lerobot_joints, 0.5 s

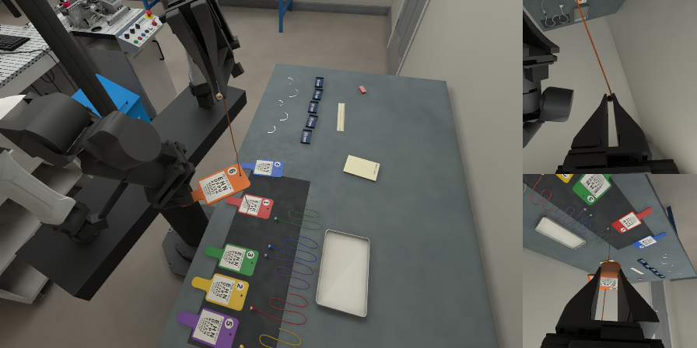R joints 18 -3 90 61 70 -31, 380 -159 1073, 38 48 -79, -81 58 -3, 25. L joints 40 16 50 35 75 -18, 444 -59 1276, 57 -80 -19, 82 52 25, 8. Camera 660 -314 1517, -30 49 -81, 89 45 -6
{"right_j1.pos": 17.7, "right_j2.pos": -2.6, "right_j3.pos": 89.5, "right_j4.pos": 60.5, "right_j5.pos": 70.0, "right_j6.pos": -31.3, "right_grip.pos": 33, "left_j1.pos": 39.8, "left_j2.pos": 16.4, "left_j3.pos": 50.4, "left_j4.pos": 34.6, "left_j5.pos": 75.3, "left_j6.pos": -17.9, "left_grip.pos": 11}

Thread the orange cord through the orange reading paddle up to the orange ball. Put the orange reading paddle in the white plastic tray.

{"right_j1.pos": 25.5, "right_j2.pos": -7.2, "right_j3.pos": 75.6, "right_j4.pos": 63.5, "right_j5.pos": 80.3, "right_j6.pos": -13.7, "right_grip.pos": 20, "left_j1.pos": 39.8, "left_j2.pos": 16.4, "left_j3.pos": 50.4, "left_j4.pos": 34.6, "left_j5.pos": 75.3, "left_j6.pos": -17.9, "left_grip.pos": 0}
